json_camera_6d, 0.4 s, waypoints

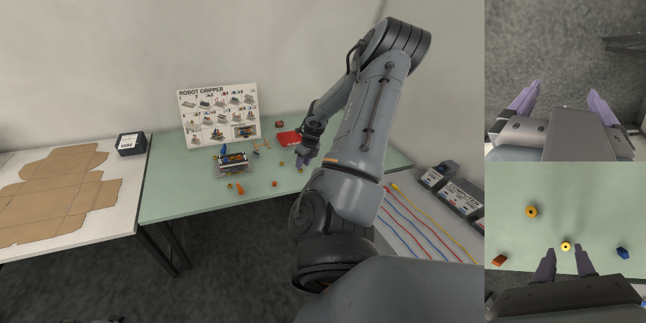R 278 13 847, 0 72 69, 87 -34 35, 37. L -321 484 467, 0 72 69, 10 -69 72, 94. Base. Head -84 44. Camera 1447, 0 -72 -69
{"right": {"position": [0.278, 0.013, 0.847], "rotation": [-0.488, -0.607, 0.627, 0.873, -0.338, 0.352], "gripper": 0.037}, "left": {"position": [-0.321, 0.484, 0.467], "rotation": [-0.995, -0.072, 0.075, 0.104, -0.690, 0.717], "gripper": 0.094}, "base": [0.000, 0.000, 0.000], "head": [-1.466, 0.766]}

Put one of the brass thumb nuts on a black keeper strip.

{"right": {"position": [0.279, 0.033, 0.866], "rotation": [-0.488, -0.607, 0.627, 0.873, -0.338, 0.352], "gripper": 0.037}, "left": {"position": [-0.321, 0.484, 0.467], "rotation": [-0.995, -0.072, 0.075, 0.104, -0.690, 0.717], "gripper": 0.094}, "base": [0.000, 0.000, 0.000], "head": [-1.466, 0.766]}
